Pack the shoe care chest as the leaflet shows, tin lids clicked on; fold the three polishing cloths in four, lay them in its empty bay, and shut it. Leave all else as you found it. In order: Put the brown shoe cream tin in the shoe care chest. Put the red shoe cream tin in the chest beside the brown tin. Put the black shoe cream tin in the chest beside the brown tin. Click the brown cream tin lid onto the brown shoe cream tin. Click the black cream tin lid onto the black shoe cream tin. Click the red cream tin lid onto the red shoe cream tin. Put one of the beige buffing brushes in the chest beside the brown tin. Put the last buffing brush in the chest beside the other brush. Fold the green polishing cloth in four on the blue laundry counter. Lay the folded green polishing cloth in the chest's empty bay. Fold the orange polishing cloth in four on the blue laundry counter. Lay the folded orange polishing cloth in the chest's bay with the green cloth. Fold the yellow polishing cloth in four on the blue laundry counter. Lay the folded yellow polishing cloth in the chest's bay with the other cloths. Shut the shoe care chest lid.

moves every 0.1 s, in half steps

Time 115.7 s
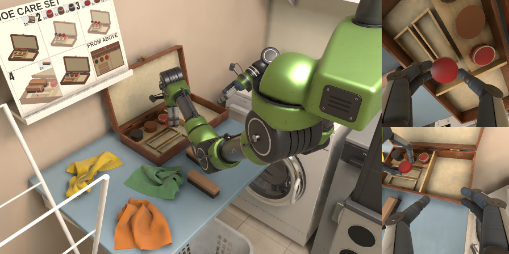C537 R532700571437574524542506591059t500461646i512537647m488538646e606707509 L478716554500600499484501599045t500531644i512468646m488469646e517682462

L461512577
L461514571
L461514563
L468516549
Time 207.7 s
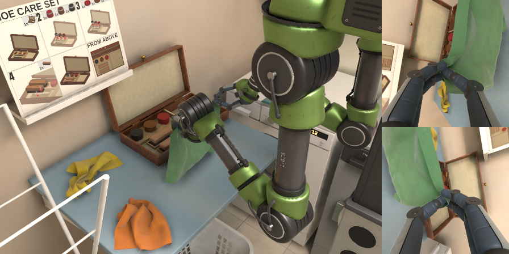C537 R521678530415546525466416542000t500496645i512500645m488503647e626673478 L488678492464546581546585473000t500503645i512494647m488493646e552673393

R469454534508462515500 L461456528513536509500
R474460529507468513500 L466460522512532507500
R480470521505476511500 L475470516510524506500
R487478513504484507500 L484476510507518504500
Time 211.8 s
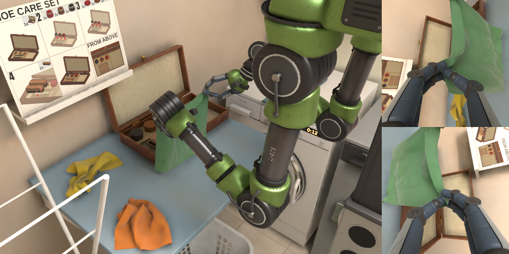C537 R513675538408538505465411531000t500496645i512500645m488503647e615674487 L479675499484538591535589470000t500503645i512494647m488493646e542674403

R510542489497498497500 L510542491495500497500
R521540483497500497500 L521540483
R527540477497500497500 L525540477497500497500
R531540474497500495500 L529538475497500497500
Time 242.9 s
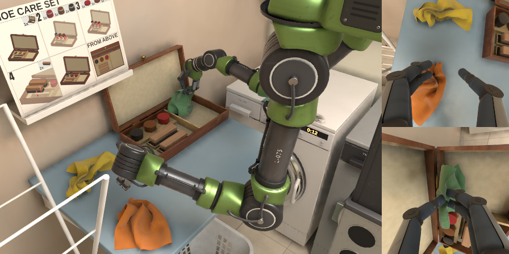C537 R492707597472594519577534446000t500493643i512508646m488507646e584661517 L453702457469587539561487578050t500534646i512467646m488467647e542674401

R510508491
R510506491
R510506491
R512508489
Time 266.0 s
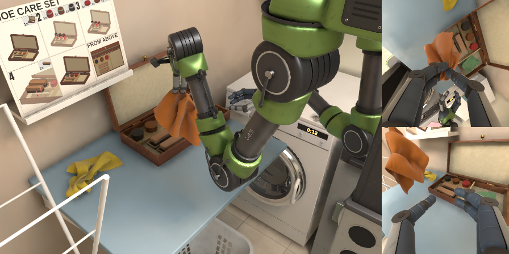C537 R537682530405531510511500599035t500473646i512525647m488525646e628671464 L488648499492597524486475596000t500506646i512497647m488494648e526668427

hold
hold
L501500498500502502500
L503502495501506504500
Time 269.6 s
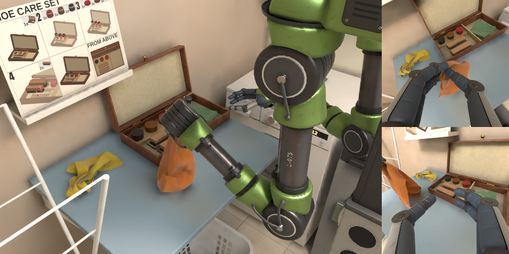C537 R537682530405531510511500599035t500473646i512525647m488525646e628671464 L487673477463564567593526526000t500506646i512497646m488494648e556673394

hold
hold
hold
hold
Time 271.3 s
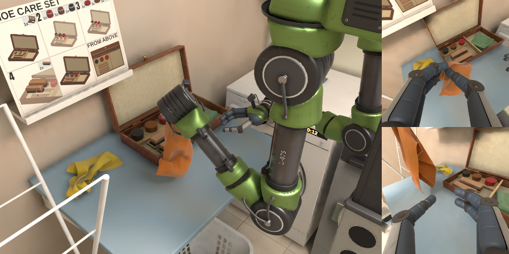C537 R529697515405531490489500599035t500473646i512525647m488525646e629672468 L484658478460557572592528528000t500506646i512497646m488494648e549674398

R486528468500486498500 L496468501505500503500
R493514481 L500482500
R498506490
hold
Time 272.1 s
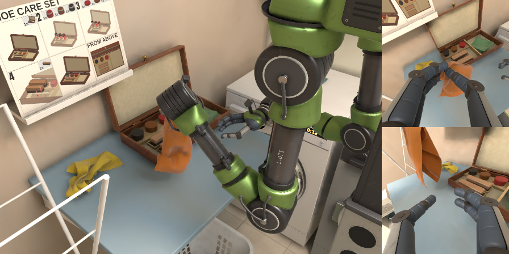C537 R527700512406532485484500599035t500473646i512525647m488525646e629672470 L483655478460556572591528529000t500506646i512497646m488494648e547674400

hold
L501498498
hold
hold
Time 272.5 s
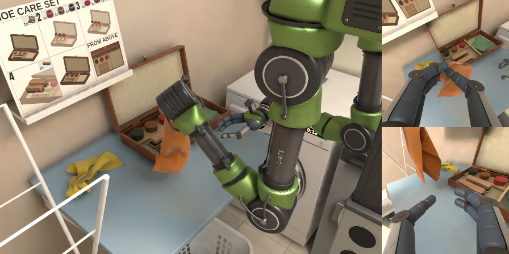C537 R527700512406532485484500599035t500473646i512525647m488525646e629672470 L483655478460556572591528529000t500506646i512497646m488494648e547674400

hold
hold
hold
hold
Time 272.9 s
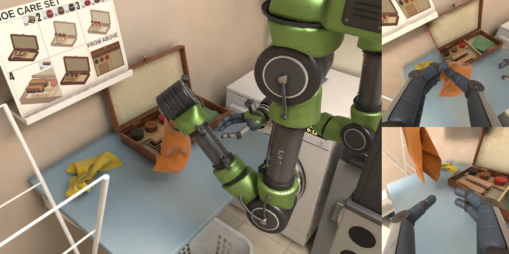C537 R527700512406532485484500599035t500473646i512525647m488525646e629672470 L483655478460556572591528529000t500506646i512497646m488494648e547674400

hold
hold
hold
hold
hold
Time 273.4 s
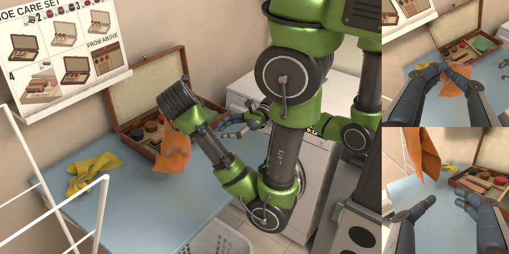C537 R527700512406532485484500599035t500473646i512525647m488525646e629672470 L483655478460556572591529529000t500506646i512497646m488494648e547674400

hold
hold
hold
hold
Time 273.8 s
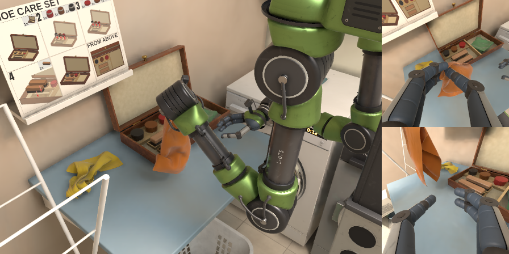C537 R527700512406532485484500599035t500473646i512525647m488525646e629672470 L483655478460556572591529529000t500506646i512497646m488494648e547674400

hold
hold
hold
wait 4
R501496498499500504500 L500492498504502499500
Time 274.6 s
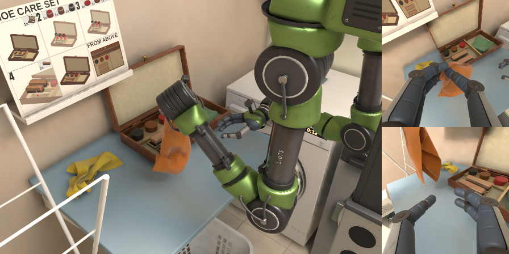C537 R527700512406532485484500599035t500473646i512525647m488525646e629672470 L483655478460556572591528529000t500506646i512497646m488494648e547674400

R503492497498498511500 L497482497507504496500
R503484495498498517500 L491466496515508492500
R504478493496498526500 L484452494520510489500
R504470491493496532500 L480438492525514486500
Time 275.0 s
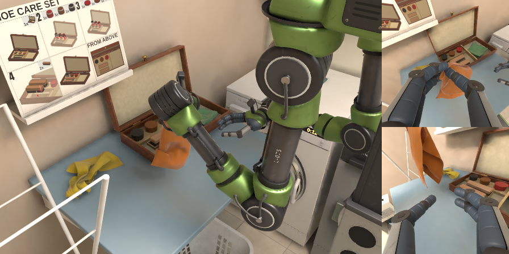C537 R527697511404521484483500599035t500473646i512525647m488525646e629672469 L481649478466551579594522527000t500506646i512497646m488494648e544674401

R504466491493496539500 L475430491529516485500
R504462491493496541500 L475424490533516482500
R504462489494496543500 L475422490535516481500
R505462488492496543500 L475422490535516481500
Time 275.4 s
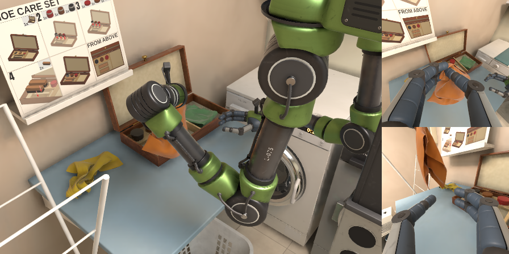C537 R528690510402498481481500598035t500473646i512525647m488525646e629672469 L477636477478539590598507521000t500506646i512497646m488494648e533673404

R505462488492496543500 L475424491533516484500
R504464489493496541500 L477428491531516484500
R504470491494496534500 L480436492527514485500
R503476493496496528500 L484450494522512489500
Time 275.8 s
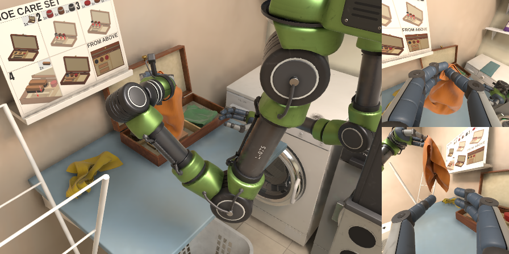C537 R528684508405475479479500598035t500473646i512525647m488525646e628673471 L473625476489524596599496512000t500506646i512497646m488494648e524671405

R503484495496498519500 L491464496517508492500
R503490497
hold
L502496500
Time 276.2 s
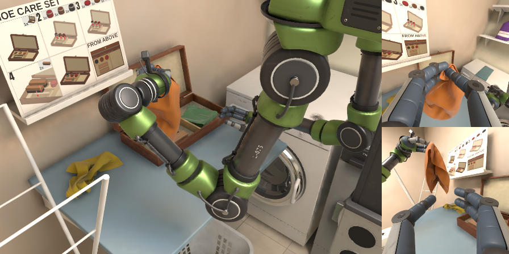C537 R528683508407469479478500598035t500473646i512525647m488525646e627673472 L472621475492519598599492509000t500506646i512497646m488494648e521670406

R502498500
hold
hold
hold
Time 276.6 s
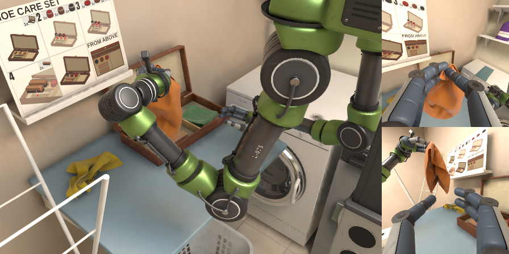C537 R528683508407469479478500598035t500473646i512525647m488525646e627673472 L472621476492519598599492509000t500506646i512497646m488494648e521670406

hold
hold
hold
hold
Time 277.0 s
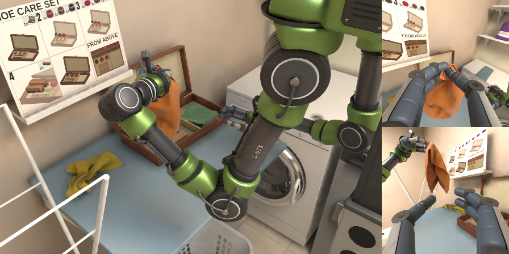C537 R528683508407469479478500598035t500473646i512525647m488525646e627673472 L472621476492519598599492509000t500506646i512497646m488494648e521670406

hold
hold
hold
hold
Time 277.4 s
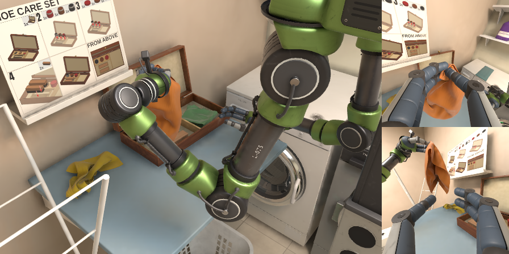C537 R528683508407469479478500598035t500473646i512525647m488525646e627673472 L472621476492519598599492509000t500506646i512497646m488494648e521670406

hold
hold
hold
hold
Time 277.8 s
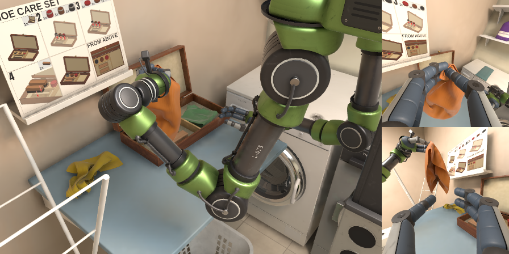C537 R528683508407469479478500598035t500473646i512525647m488525646e627673472 L472621476492519598599492509000t500506646i512497646m488494648e521670406

hold
hold
R497498495501500504500 L504494499
R489494488500500508500 L504490499
R476490477501500512500 L504480499
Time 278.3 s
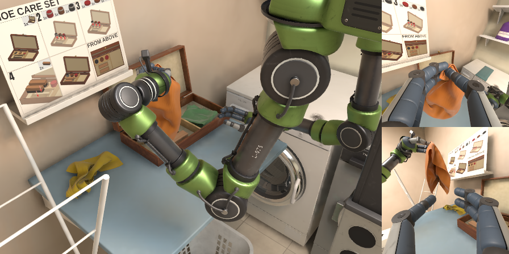C537 R528682507408468479478499598035t500473646i512525647m488525646e627673473 L472621476492519598599492509000t500506646i512497646m488494648e521670406

R462486468500498518500 L502472500
R449484457502498524500 L502464500
R437480451503500530500 L502460500
R434478446504500532500 L502460500
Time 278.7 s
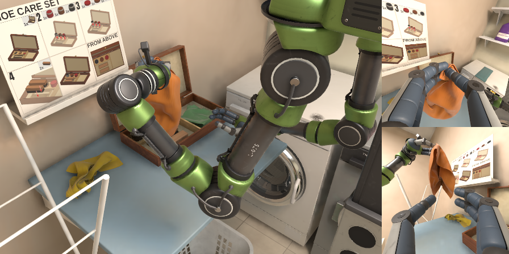C537 R518679500414454478478495597035t500473646i512525647m488525646e626673477 L472615476492519598599493509000t500506646i512497646m488494648e517669407

R431476444504500532500 L503464497
R433476444503500530500 L503472497
R434478446503500530500 L503478497
R434478446503500530500
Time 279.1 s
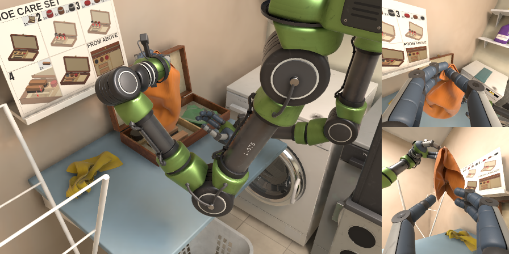C537 R507675491423440478480490597035t500473646i512525647m488525646e619674483 L472610475492519598599492509000t500506646i512497646m488494648e513667407

R434478448504498532500
R439478451503498528500
R447480457502498526500
R459484467502500518500
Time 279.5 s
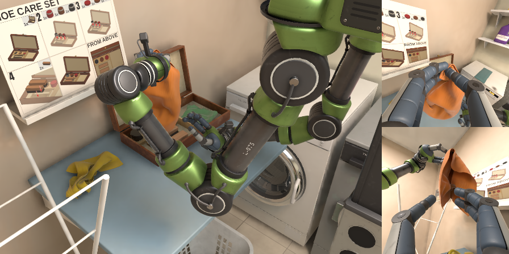C537 R497672483435428476481485597035t500473646i512525647m488525646e606673488 L472610475492519598599492509000t500506646i512497646m488494648e512667407

R474488477503500514500
R489494486
R497496495
R501498498500500500500
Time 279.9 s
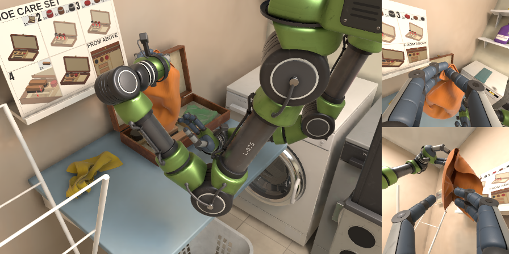C537 R494671480438426476482483597035t500473646i512525647m488525646e600672489 L472610475492519598599492509000t500506646i512497646m488494648e512667407

hold
hold
hold
hold
hold
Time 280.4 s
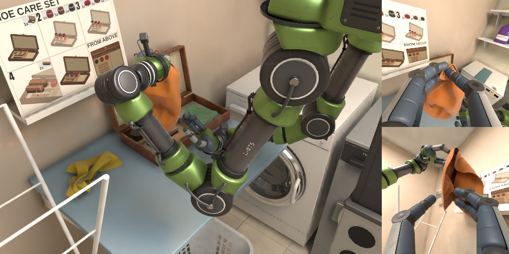C537 R494670480438426476482484597035t500473646i512525647m488525646e600672489 L472610475492519598599492509000t500506646i512497646m488494648e512667407

hold
hold
R500498498
R493496497
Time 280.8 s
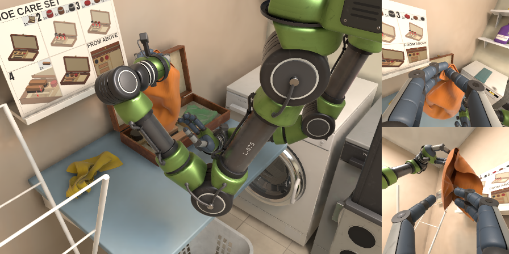C537 R494670480438426476482484597035t500473646i512525647m488525646e600672489 L472610475492519598599492509000t500506646i512497646m488494648e512667407

R482494492
R471492489
R464490486
R461490485
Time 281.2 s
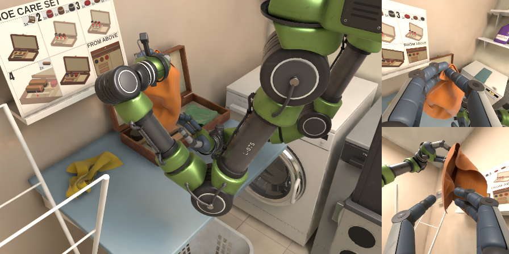C537 R489670479438426476482484597035t500473646i512525647m488525646e596671489 L472610475492519598599492509000t500506646i512497646m488494648e512667407

R461488485
R466490486
R472490488
R482494492
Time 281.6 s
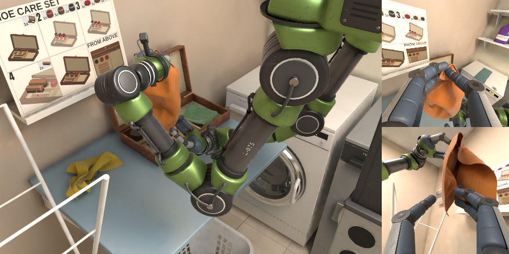C537 R483668476438426476482484597035t500473646i512525647m488525646e591669490 L472610475492519598599492509000t500506646i512497646m488494648e512667407

hold
hold
R502498500
hold
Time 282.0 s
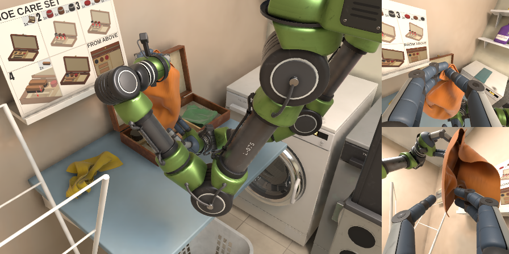C537 R481668476438426476482484597035t500473646i512525647m488525646e589669490 L472610475492519598599492509000t500506646i512497646m488494648e512667407

hold
Rt500505500i500495500m500496500
hold
Rt500505500i500495500m500496500
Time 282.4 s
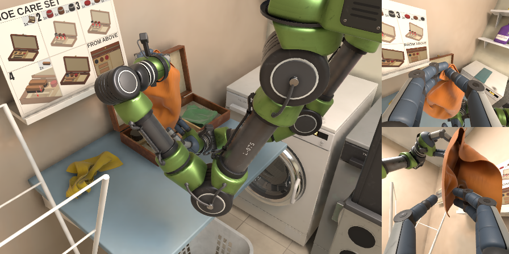C537 R481668476438426476482484597027t500477646i512521647m488522646e589669490 L472610475492519598599492509000t500506646i512497646m488494648e512667407

Rt500505500i500494500m500496500
Rt500505500i500495500m500496500
Rt500505500i500495500m500496500
Rt500505500i500494500m500496500
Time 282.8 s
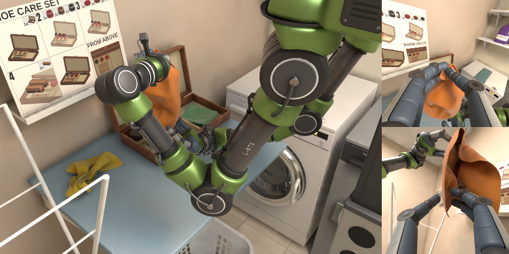C537 R481668476438426476482484597017t500483646i512516647m488518646e589669490 L472610475492519598599492509000t500506646i512497646m488494648e512667407

Rt500505500i500494500m500496500
Rt500505500i500494500m500496500
Rt500505500i500494500m500496500
Rt500505500i500494500m500496500
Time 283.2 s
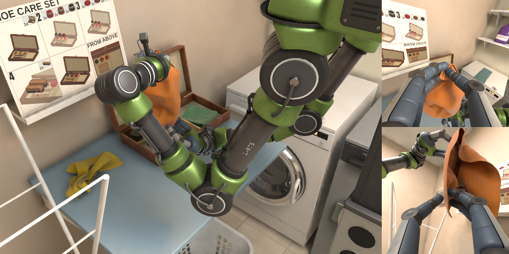C537 R481668476438426476482484597006t500488646i512509647m488514646e589669490 L472610475492519598599492509000t500506646i512497646m488494648e512667407

Rt500505500i500494500m500496500
Rt500505500i500494500m500496500
Rt500505500i500494500m500495501
Rt500506499i500495499m500495500
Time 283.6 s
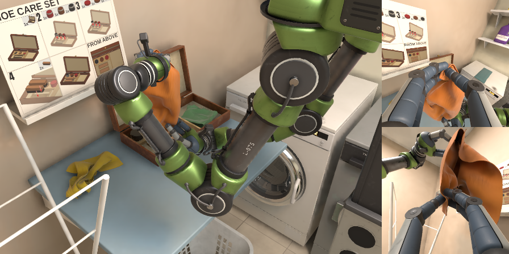C537 R481668476438426476482484597000t500493646i512505648m488509647e589669490 L472610475492519598599492509000t500506646i512497646m488494648e512667407

Rt500506499i500495499m500495500
Rt500506499m500494499
Rt500502499i500496498m500494499
Rm500493499
Rt500510496i500490496m500494497
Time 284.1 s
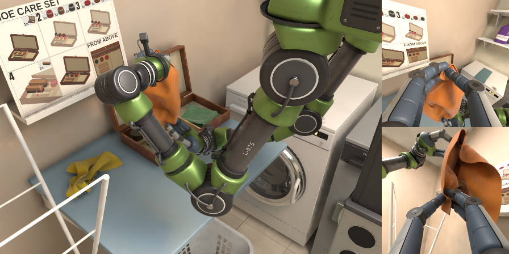C537 R481668476438426476482484597000t500493647i512505648m488506648e589669490 L472610475492519598599492509000t500506646i512497646m488494648e512667407

Rt500522488i500482491m500486492
Rt500531480i500474485m500478486
Rt500532477i500472483m500475485
Rt500531479i500473484
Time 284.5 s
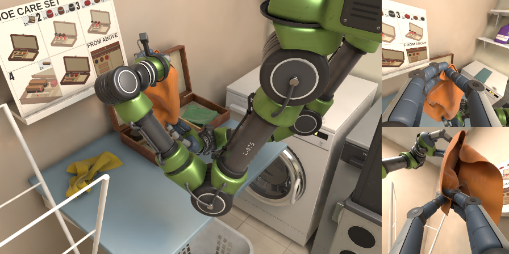C537 R481668476438426476482484597000t500496645i512503647m488505646e589669490 L472610475492519598599492509000t500506646i512497646m488494648e512667407

hold
hold
hold
R504498499498500500500
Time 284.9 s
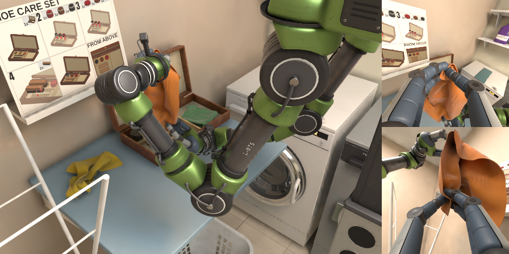C537 R481668476438426476482484597000t500496645i512503647m488505646e589669490 L472610475492519598599492509000t500506646i512497646m488494648e512667407

hold
R504498501500502500500
R508496506503504497500 L504500501
R511494514507506494500 L505502503
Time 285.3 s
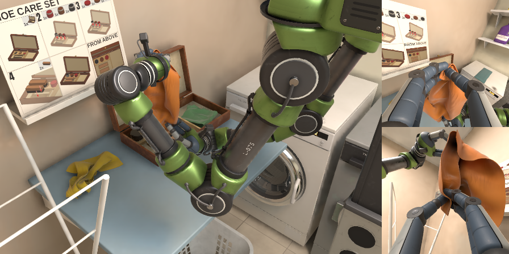C537 R481667476437426476483484597000t500496645i512503647m488505646e590669490 L472610475492519598599492509000t500506646i512497646m488494648e512667407

R520492524514510489500 L507506504
R526488533519516485500 L510508506
R533486542523520482500 L510510506
R536484547524522480500 L512512505
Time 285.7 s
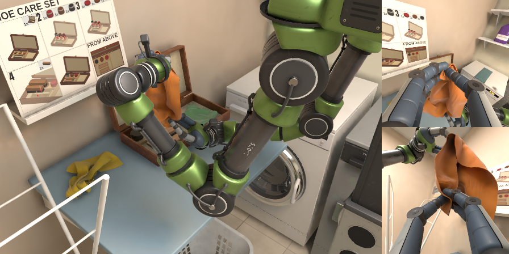C537 R484666481430433475488476596000t500496645i512503647m488505646e601672489 L473611476492519598599493509000t500506646i512497646m488494648e514668407

R539482550525524477500 L510514506
R539482550527526477500 L510514508
R539482550529526477500m500477487 L510514508
R539482552529526477500 L510514508
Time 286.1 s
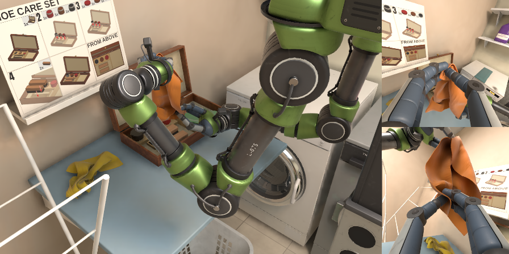C537 R490664489418447476497462592000t500496645i512503647m488505646e614674485 L474614477492519598599493509000t500506646i512497646m488494648e517669407

R539482552529526477500 L510516508
R539482552529526477500 L510514508
R539482550529526477500 L510514508
R537482551529526477500 L510514506
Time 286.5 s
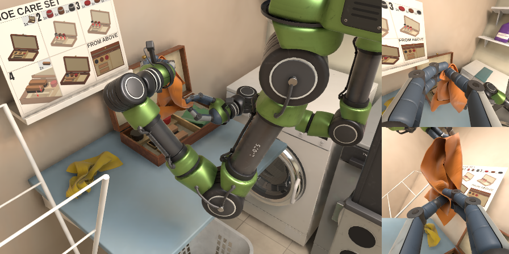C537 R496662498409463481504446584000t500497645i512503647m488505646e623674481 L475616479492519598599493509000t500506646i512497646m488494648e519670407

R536482549529526477500 L510516506
R536480547529526477500 L510516506
R533478544527526477500 L510518508
R528476541528524479500 L510520508502498501500
